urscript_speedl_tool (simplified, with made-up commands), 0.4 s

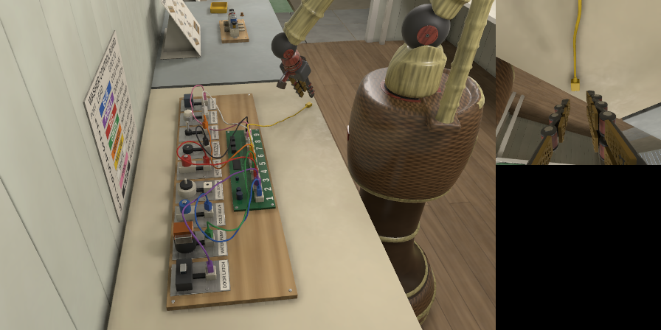R 209 737 1381, 37 82 44, -77 0 64, 27. Base. Camera 807, -1 62 79, 100 1 0

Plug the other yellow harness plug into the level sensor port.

speedl(in_tool([0.000, -0.004, 0.004, 0.01, 0.00, 0.01]), a=5)
rq_move(203)
set_base([0.000, 0.000, 0.000])
